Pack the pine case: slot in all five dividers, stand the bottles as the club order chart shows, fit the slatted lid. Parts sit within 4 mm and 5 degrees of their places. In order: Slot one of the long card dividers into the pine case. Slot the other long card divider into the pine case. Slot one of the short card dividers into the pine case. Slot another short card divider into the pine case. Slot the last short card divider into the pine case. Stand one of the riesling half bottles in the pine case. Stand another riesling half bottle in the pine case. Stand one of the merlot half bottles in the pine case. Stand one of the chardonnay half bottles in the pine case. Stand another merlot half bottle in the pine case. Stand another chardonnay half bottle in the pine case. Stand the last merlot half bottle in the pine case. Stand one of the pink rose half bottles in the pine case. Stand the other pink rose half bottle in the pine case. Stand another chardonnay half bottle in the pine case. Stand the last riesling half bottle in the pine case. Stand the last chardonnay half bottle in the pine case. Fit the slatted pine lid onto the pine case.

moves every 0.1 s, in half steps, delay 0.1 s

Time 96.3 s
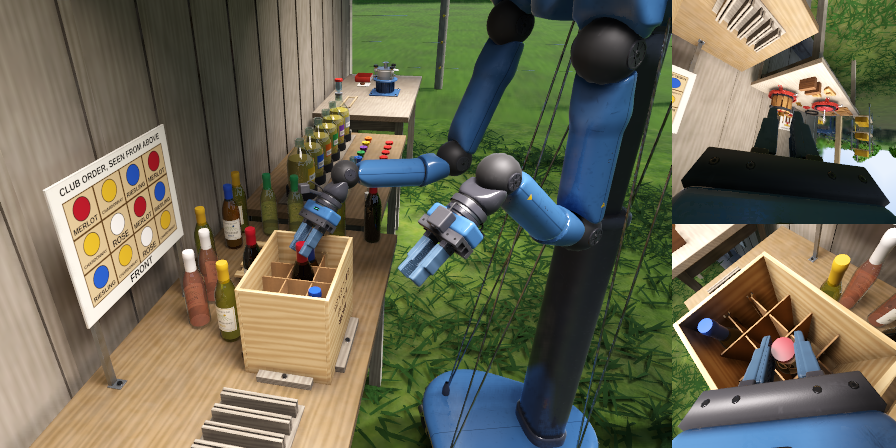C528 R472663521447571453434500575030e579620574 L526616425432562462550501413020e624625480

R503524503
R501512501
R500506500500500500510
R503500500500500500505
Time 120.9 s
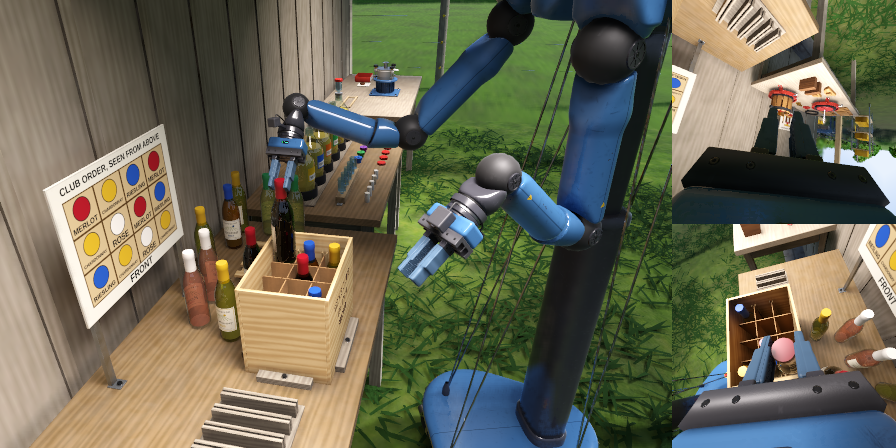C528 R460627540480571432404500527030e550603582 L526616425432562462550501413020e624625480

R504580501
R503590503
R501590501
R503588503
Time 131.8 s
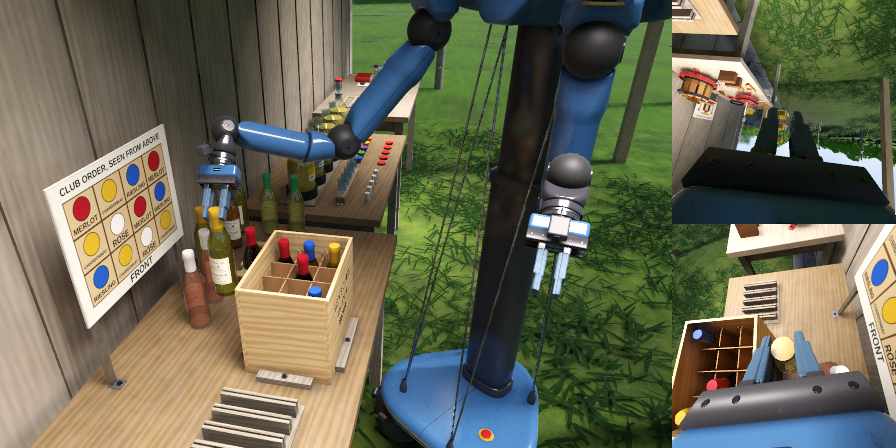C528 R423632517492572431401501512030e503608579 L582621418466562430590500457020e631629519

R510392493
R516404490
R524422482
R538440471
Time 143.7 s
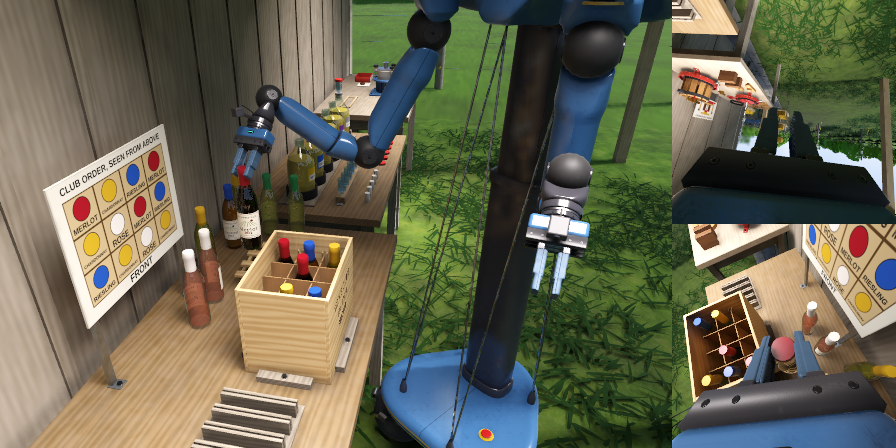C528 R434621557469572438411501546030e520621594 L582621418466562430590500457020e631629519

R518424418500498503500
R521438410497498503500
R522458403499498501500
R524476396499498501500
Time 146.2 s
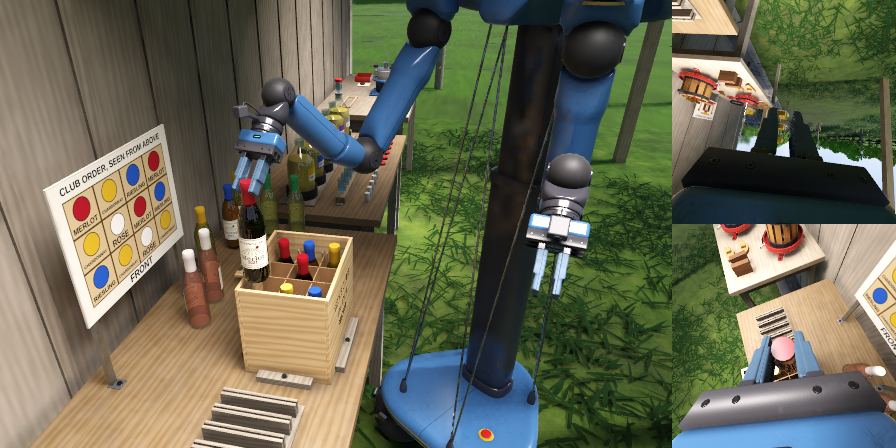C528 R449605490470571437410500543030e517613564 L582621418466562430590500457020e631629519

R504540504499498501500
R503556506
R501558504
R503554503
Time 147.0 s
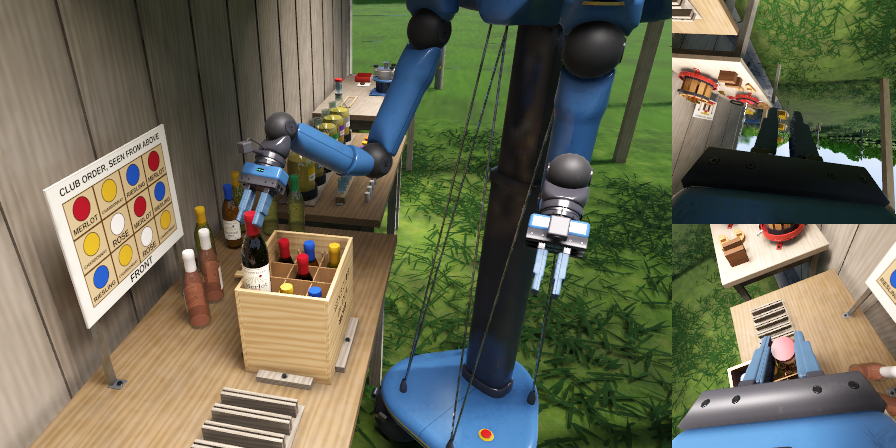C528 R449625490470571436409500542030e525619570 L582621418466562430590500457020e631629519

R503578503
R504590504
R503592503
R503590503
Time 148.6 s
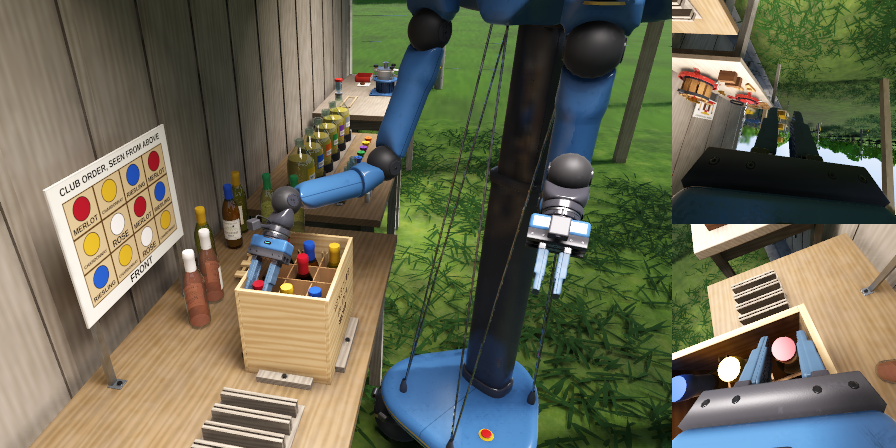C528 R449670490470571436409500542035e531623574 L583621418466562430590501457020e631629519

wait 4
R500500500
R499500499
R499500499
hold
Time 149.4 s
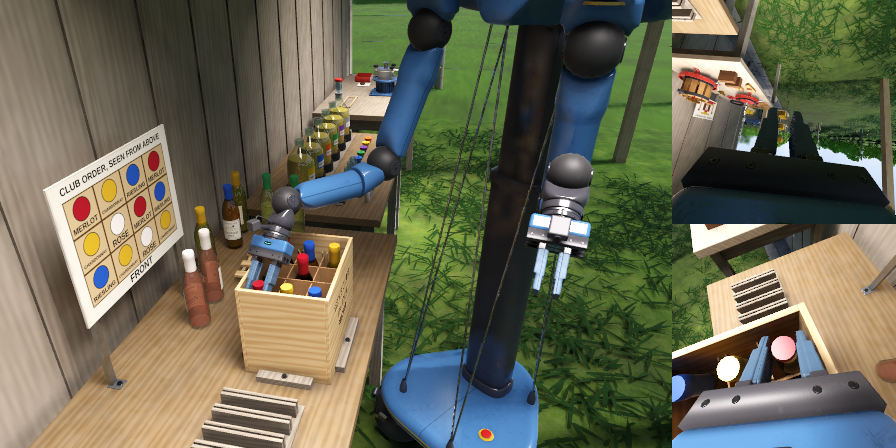C528 R449670490471571436409500542035e531623574 L583621418466562430590501457020e631629519

hold
R500474500
R500450500
R501442501
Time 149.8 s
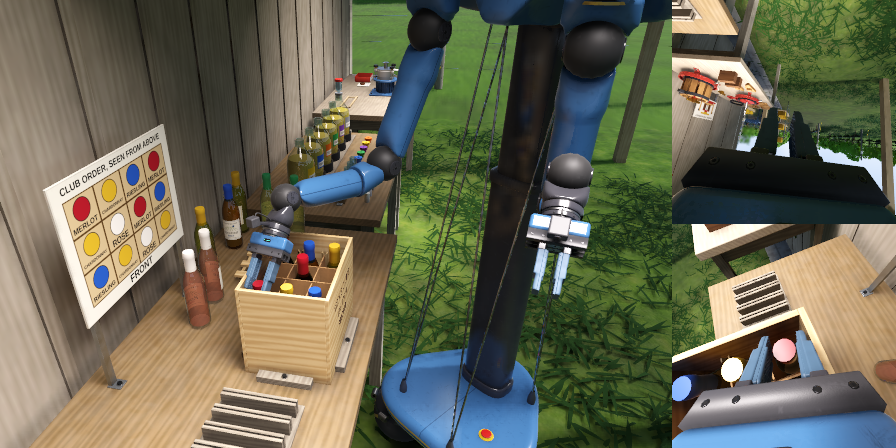C528 R449667490471571436409500542035e531623574 L582621418466562430590501457020e631629519

R497446503500502500509
R480458514500504500500
R460470531500508500500
R439486549500514500500
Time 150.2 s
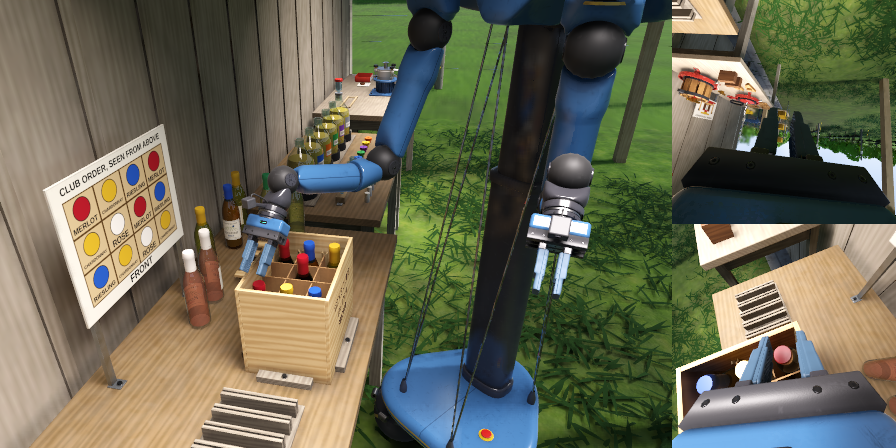C528 R446656493469571437410500544040e530622574 L583621418466562430590501457020e631629519

R420498561500518500500
R413504568500520500500
R412508570500520500500
R412510570500520500500
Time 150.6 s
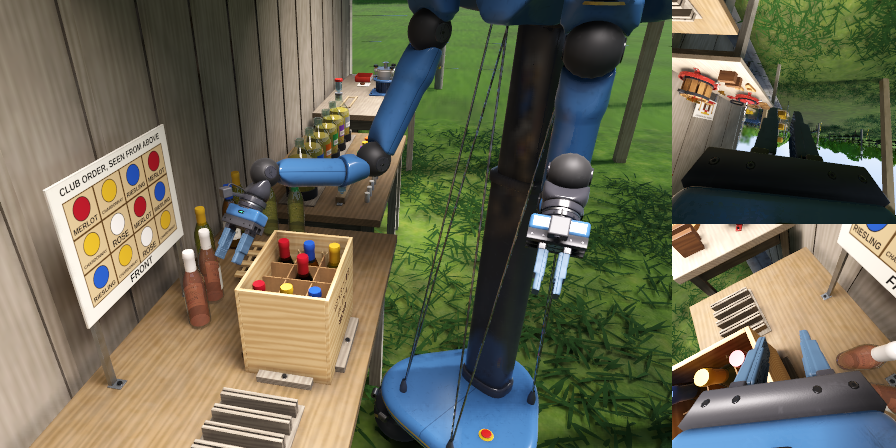C528 R431656504462571441416500554044e524620576 L583621418466562430590501457020e631629519

R413510571500522500500
R414510570500522500500
R419508566501520501500
R427506557501518501500
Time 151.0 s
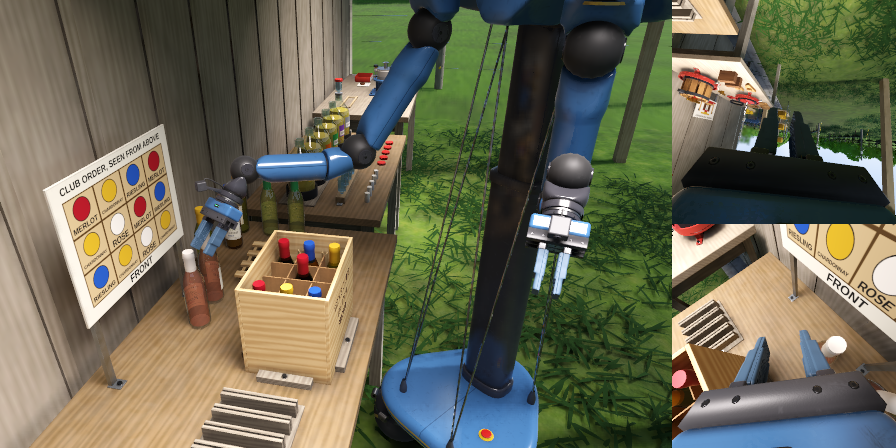C528 R409658522452571449427501568044e513615578 L583621418466562430590501457020e631629519

R439506549500514500500
R456504538500510500500
R470502524501508501500
R483502514
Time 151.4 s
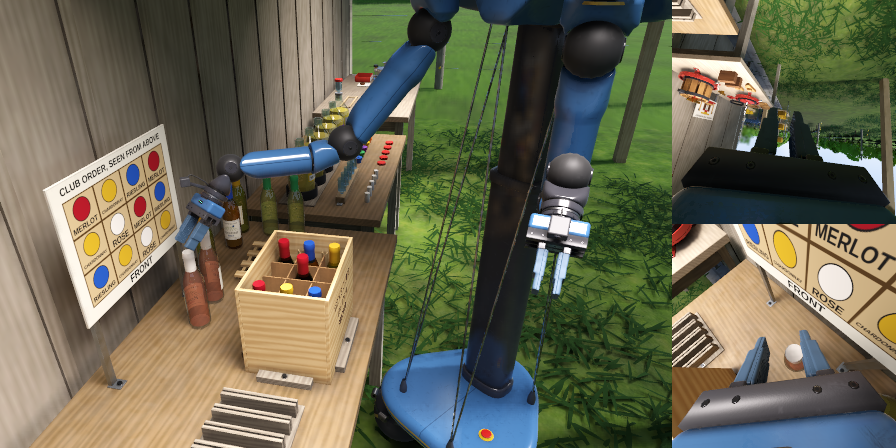C528 R396660531448571453434500575044e504609580 L582621418466562430590501457020e631629519

R493500507500502500500
hold
hold
hold
R501518499
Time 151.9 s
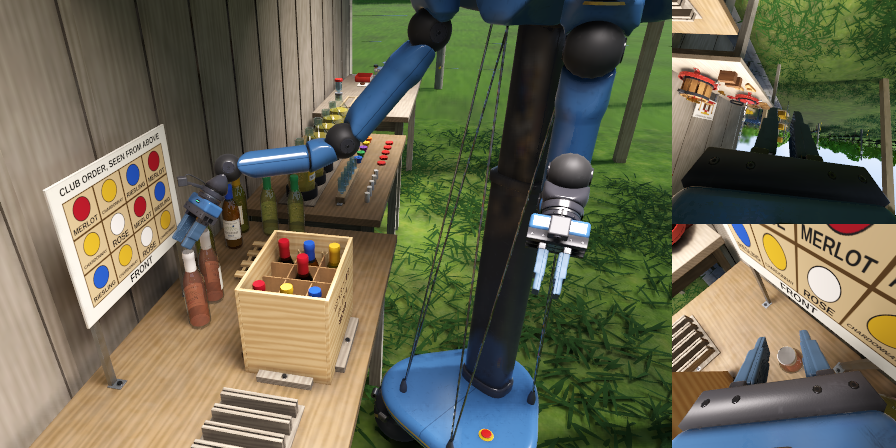C528 R395660533447571454435500576044e503608580 L583621418466562430590501457020e631629519

R501536501
R501542501
R501542501
R501536501
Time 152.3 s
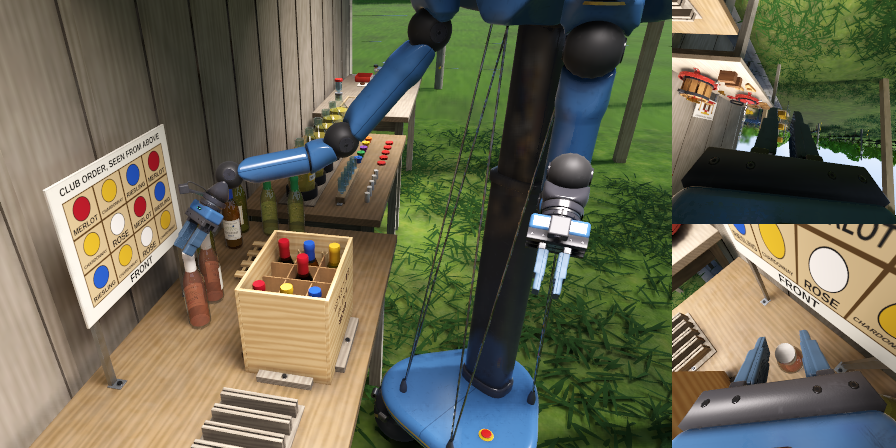C528 R395666533447571454435500576044e501607580 L583621418466562430590501457020e631629519

R500524500
R500512500
hold
hold
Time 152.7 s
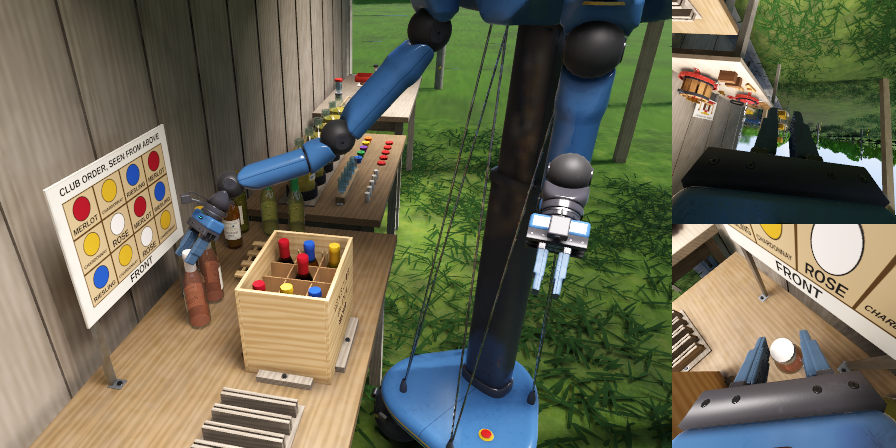C528 R395672533447571454435500576044e499605579 L582621418466562430590501457020e631629519

R500500500500500500473
hold
hold
hold
hold
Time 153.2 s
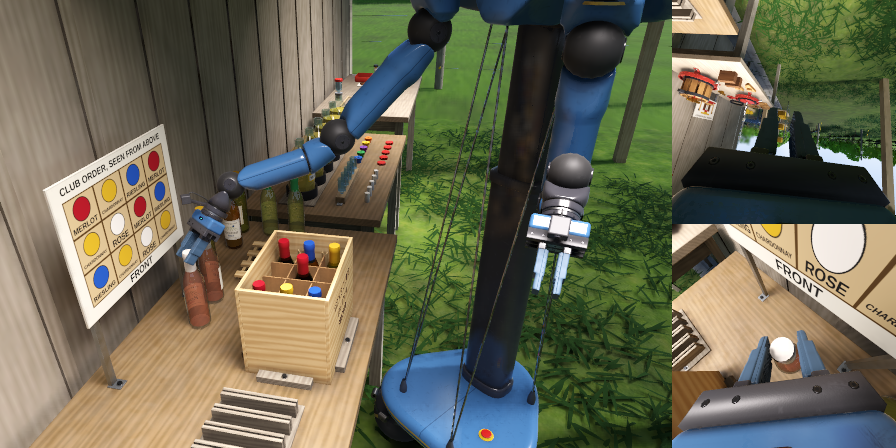C528 R395672533447571454435500576030e499605579 L583621418466562430590501457020e631629519

hold
hold
hold
R500476500
R504450499500496500500
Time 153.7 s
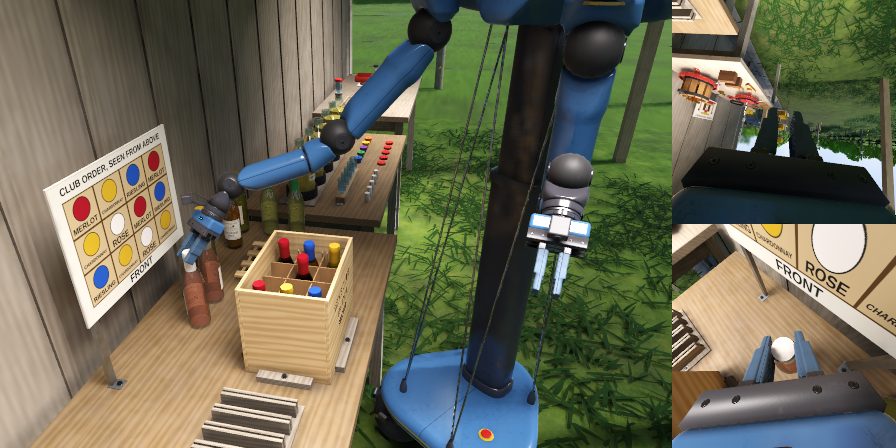C528 R395672533447572454435500576029e499605579 L583621418466562430590501457020e631629519

R511418492499492504500
R528398489499492504500
R541392482497490503500
R547394479496490504500
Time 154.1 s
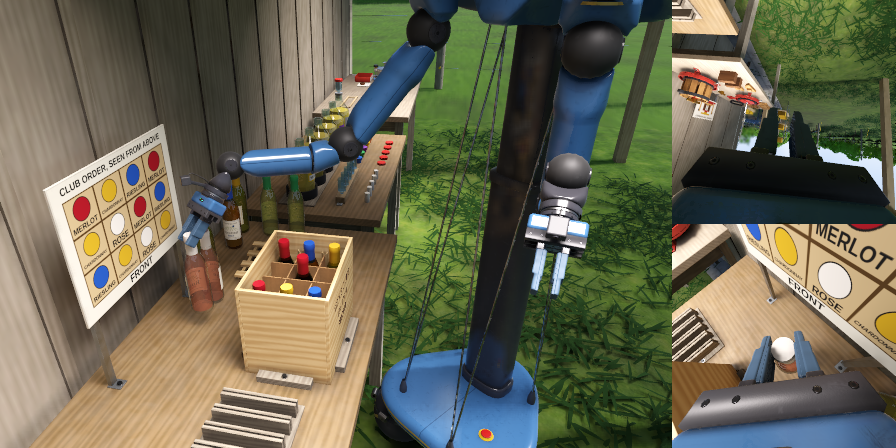C528 R398659532450573453432500573030e505610580 L582621418466562430590500457020e631630519

R550400476499490504500
R551402475499488504500
R553404474497488503500
R555406477497488503500
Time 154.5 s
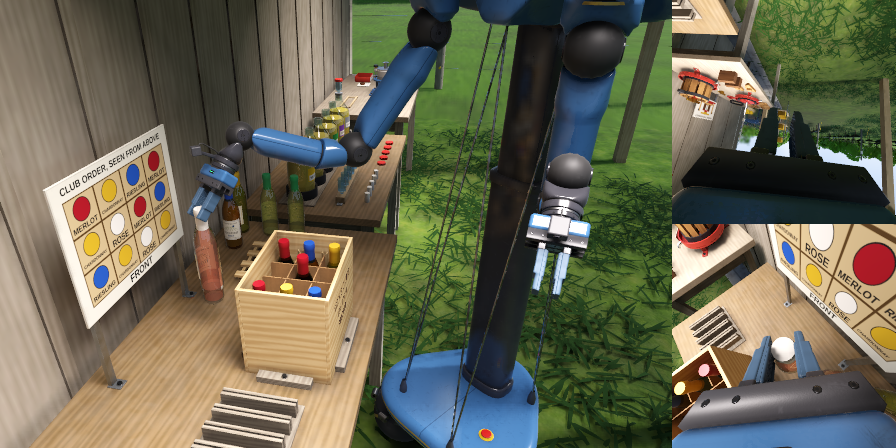C528 R411636527454572448425500567029e511614580 L582621418466562430590500457020e631629519

R555402477497490503500
R557402475497490503500
R558406474499488504500
R557412475499488504500
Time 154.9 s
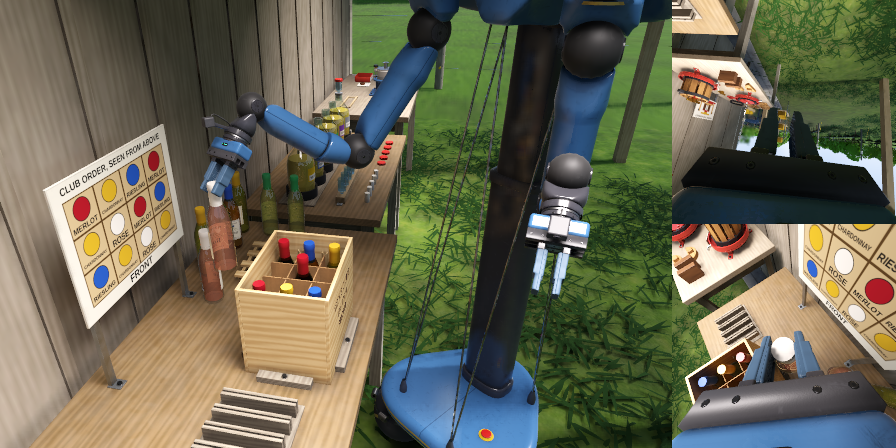C528 R423617522459572445421501561029e513615578 L582621418466562430590500457020e631629519

R553424476497490503500
R547440479497492503500
R544460482497494503500
R548476481497496503500
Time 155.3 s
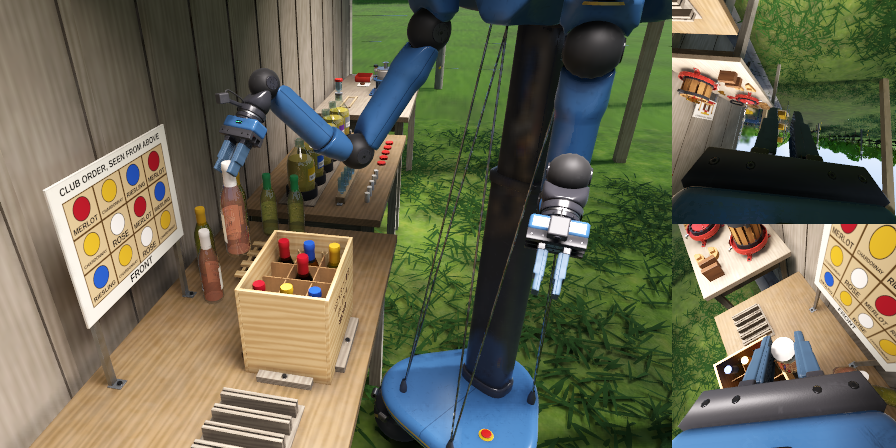C528 R434603517462572442417500555029e512614575 L582621418466562430590500457020e631629519

R565492475499494501500
R582498470500492500500
R592502466500492500500
R591502464499494501500
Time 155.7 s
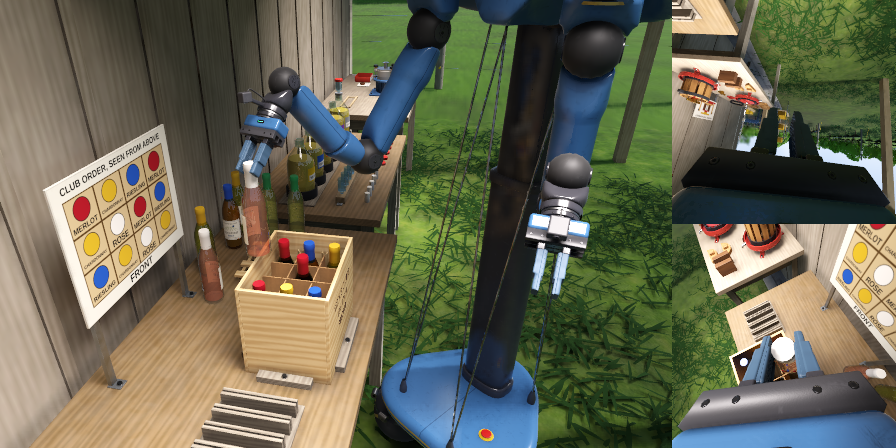C528 R449603511464572440414500551029e519617573 L582621418466562430590500457020e631629519

R579502470499494501500
R565500475499494501500
R547500482500496500500
R534500489499496499500
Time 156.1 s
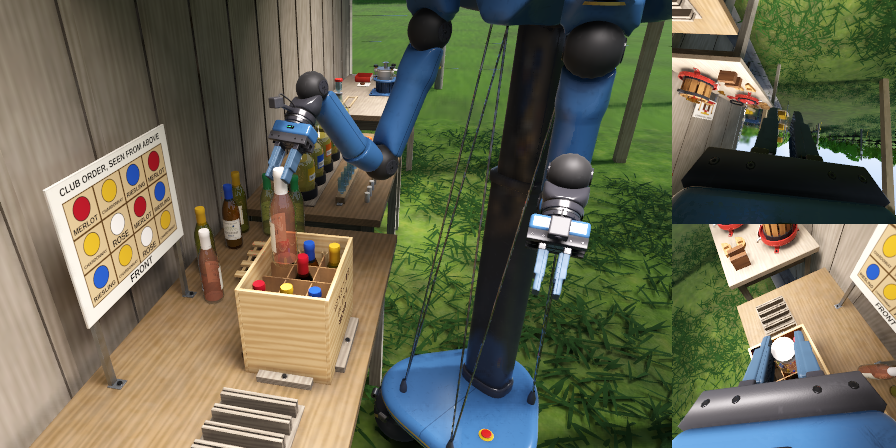C528 R466604504466571438412500548029e528621573 L583621418466562430590501457020e631629519

R520498495
hold
R504494501
hold
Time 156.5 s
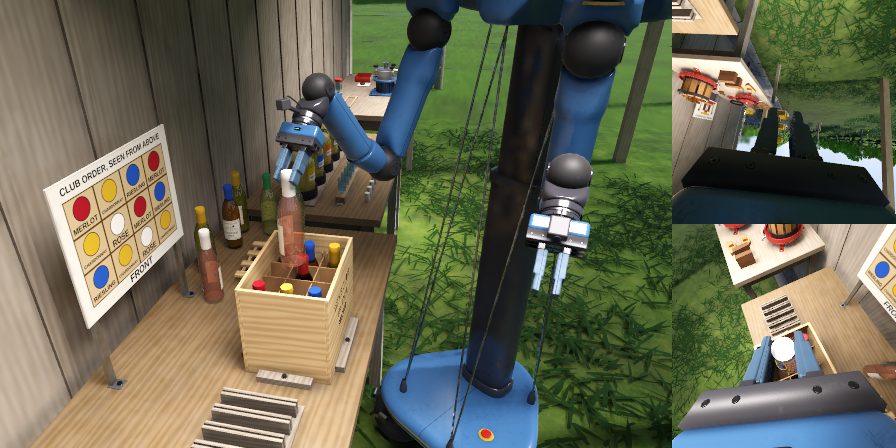C528 R469605503468571438412500547029e531622573 L582621418466562430590500457020e631629519

hold
R501496501
R501500501
R501518501
R503538503
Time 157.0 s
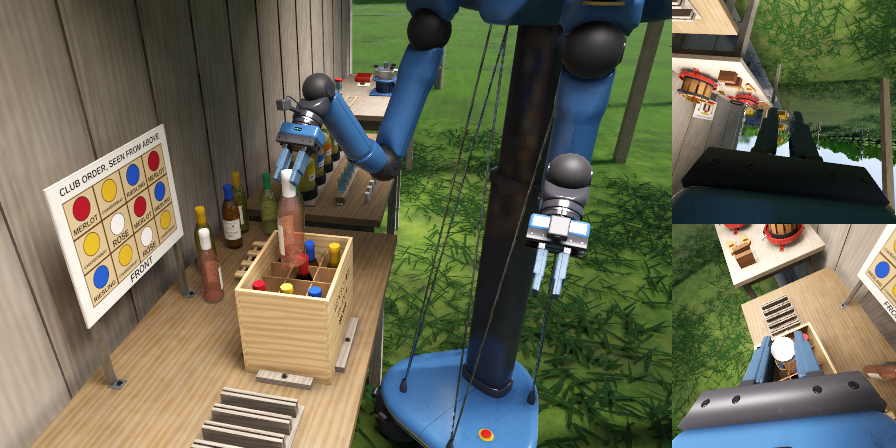C528 R469605503468571438412500547029e531622573 L582621418466562430590501457020e631629519

R503552503
R503558503
R503554503
R503546503
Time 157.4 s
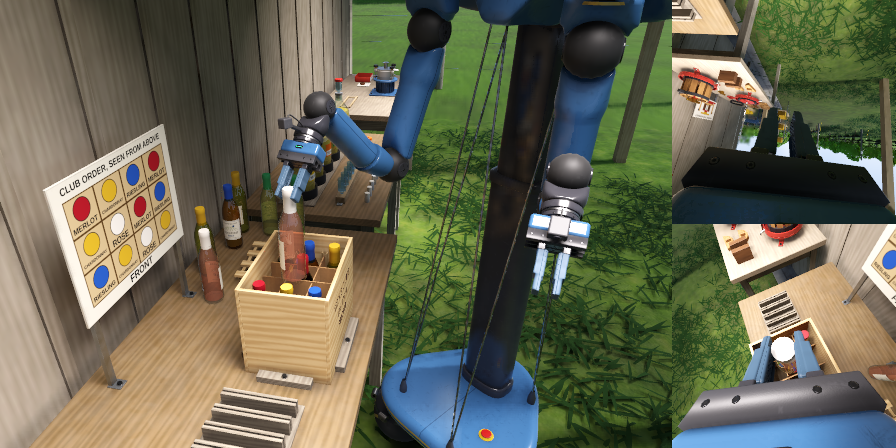C528 R469617503467571437411500547029e538625578 L582621418466562430590501457020e631629519

R503542503
R503548503
R503582503504500499500
R499622499
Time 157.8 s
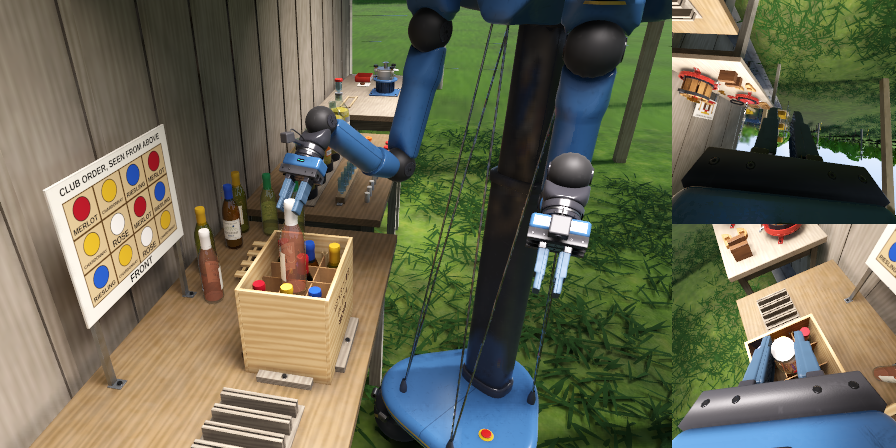C528 R469623504466569436412500547030e542627581 L583621418465562430590501457020e631629519

R493658493
R479508484503500497500
hold
hold
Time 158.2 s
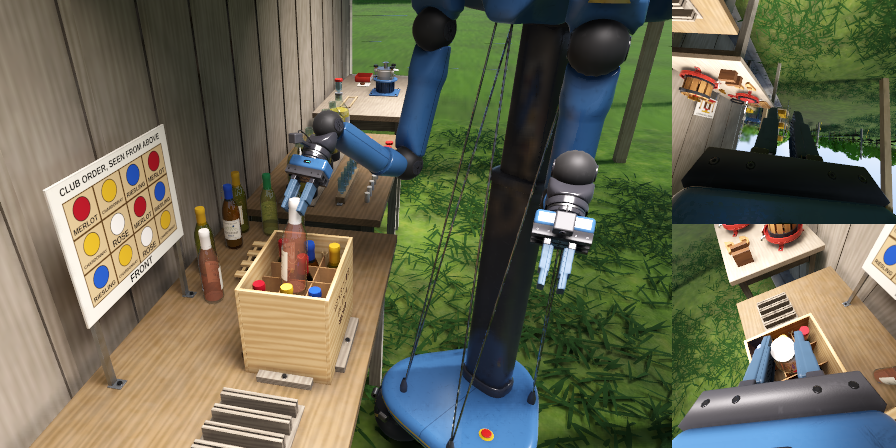C528 R471624506464566434412499547029e545628584 L585621420465562429590501457020e632629519

hold
R504512501
R501510501
R497508500
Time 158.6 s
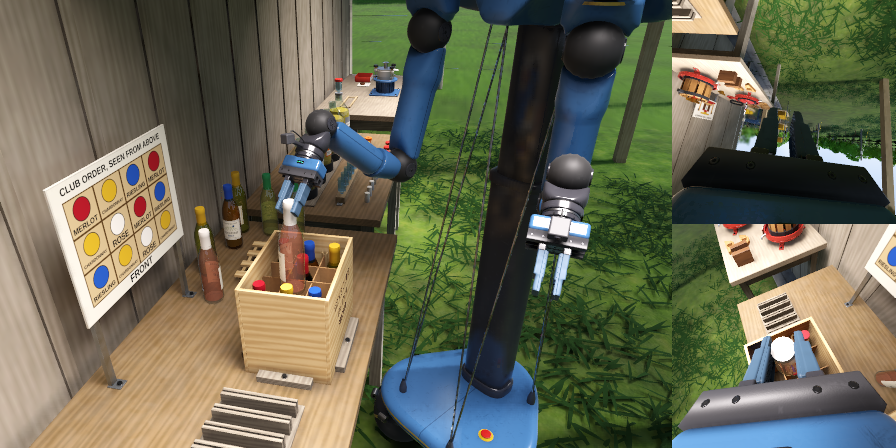C528 R469624503465566434411500546029e543628583 L583621418466562430590501457020e631630519

R494496497
R497482497506500497500
R501474499504500499500
R506470500501500501500
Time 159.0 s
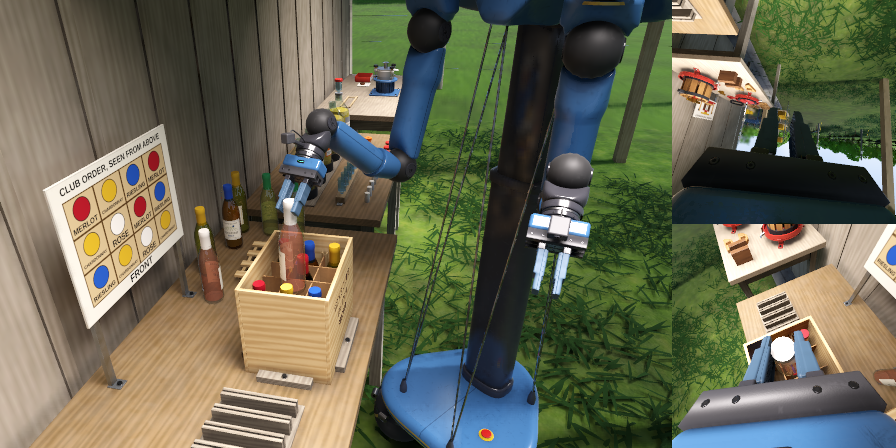C528 R468623503466568435412499547029e542627582 L582621418466562430590500457020e631630519

R508478503
R506484503
hold
hold
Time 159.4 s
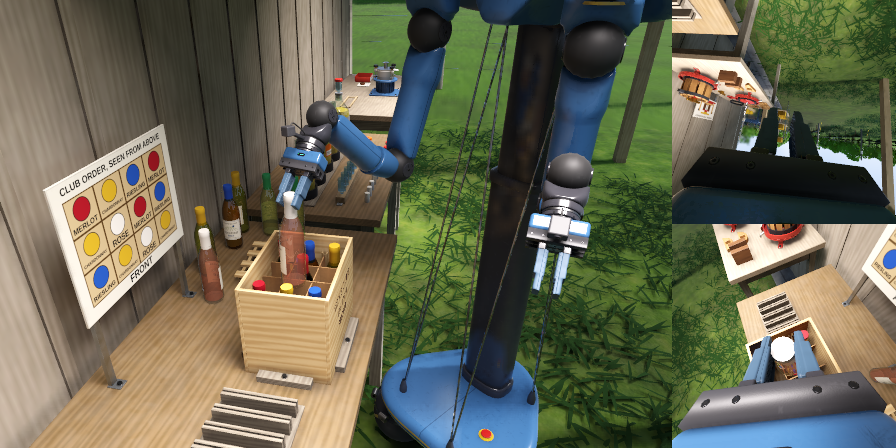C528 R469619503465568436412499547029e541626580 L583621418466562430590501457020e631629519

hold
hold
hold
hold
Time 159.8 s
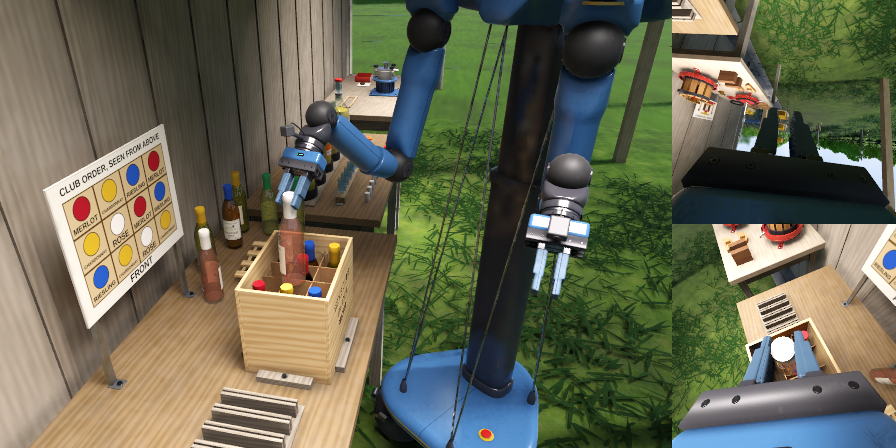C528 R469619503465568436412499547029e541626580 L582621418466562430590500457020e631629519

R504494504
R504494504
hold
hold
